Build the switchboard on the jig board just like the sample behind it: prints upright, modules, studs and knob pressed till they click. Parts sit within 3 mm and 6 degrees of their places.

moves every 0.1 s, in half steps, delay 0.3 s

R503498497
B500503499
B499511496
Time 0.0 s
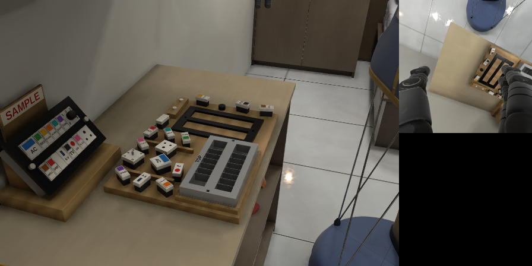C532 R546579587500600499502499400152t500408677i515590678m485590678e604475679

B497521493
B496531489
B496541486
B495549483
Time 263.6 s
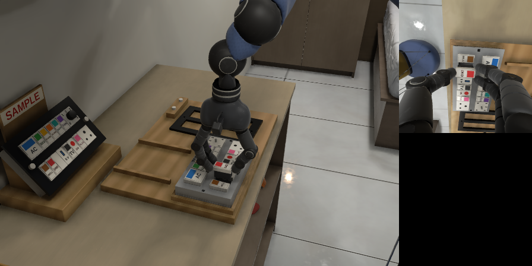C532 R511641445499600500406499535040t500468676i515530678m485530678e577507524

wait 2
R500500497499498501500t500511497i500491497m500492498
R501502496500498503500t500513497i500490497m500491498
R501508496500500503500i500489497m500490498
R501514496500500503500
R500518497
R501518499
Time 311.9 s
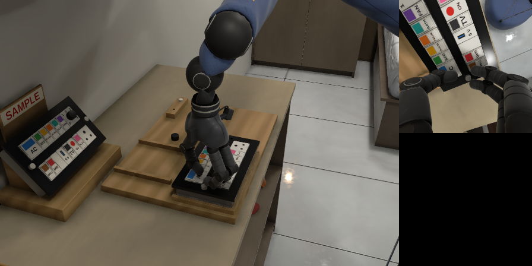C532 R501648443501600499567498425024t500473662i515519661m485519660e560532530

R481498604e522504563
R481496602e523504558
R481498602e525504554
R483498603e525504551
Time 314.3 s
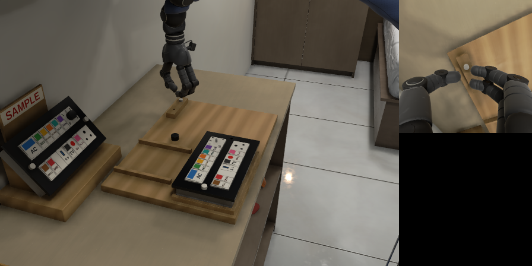C532 R480653560501600499567498426018t500479659i515519661m485519660e584539584

R501498499
hold
hold
hold
R503500497
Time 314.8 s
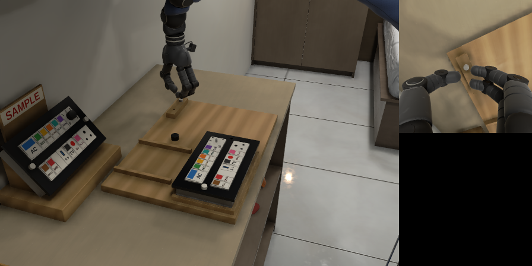C532 R480653560501600499567498426018t500479659i515519661m485519660e584539584

R504506499
R504518499
R503526497
R501526496
R503520497
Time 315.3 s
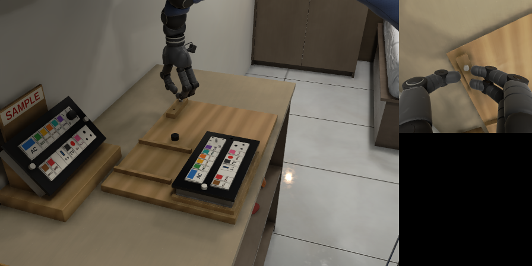C532 R480655560501600499567498426018t500479659i515519661m485519660e584540585

R503512497
R501502499
hold
Ri500501500m500501500
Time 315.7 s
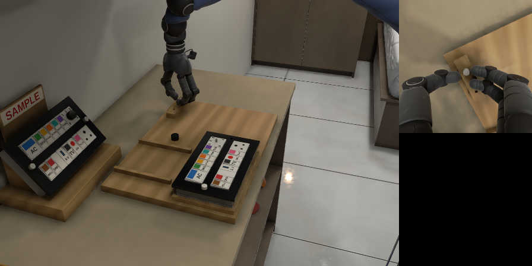C532 R480660560501600499567498425018t500479659i515519661m485519660e583543585

Rt500503500i500496500m500496500
Rt500504500i500495500
hold
Rt500499500i500495500m500496500
Ri500495501m500496501
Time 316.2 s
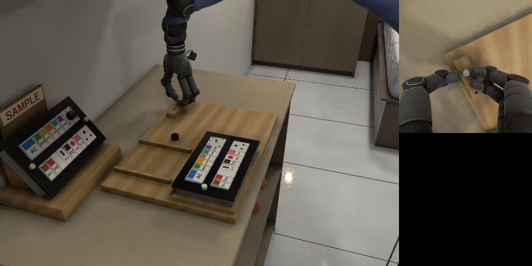C532 R480660560501600499567498426015t500481658i515518660m485518660e583543585

Rm500496501
Ri500501500m500496500
Rm500495500
Rm500495500
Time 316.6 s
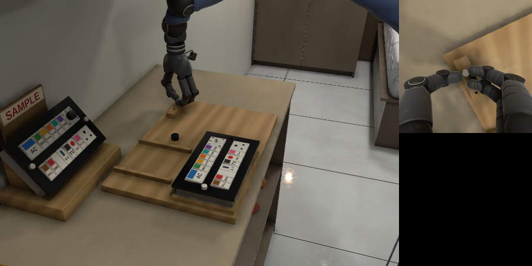C532 R480660560501600499567498426010t500482658i515514660m485514660e583543585

R501500499t500502500i500498500m500500499
Rt500504499i500496499m500500499
Rt500506498i500494498m500499499
Rm500498499
